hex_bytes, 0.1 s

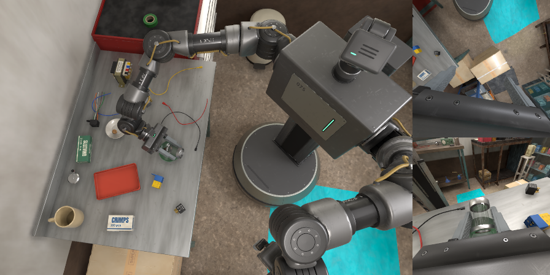R -141 1091 334, 79 42 -44, -40 -17 -90, 43. L 149 745 -55, 0 100 0, 64 0 -77, 110. Base. Camera 1135, -2 94 34, 100 2 0

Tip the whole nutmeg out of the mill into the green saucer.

7EE7FE7FD7EE866802B1E800800800800800800000800800800
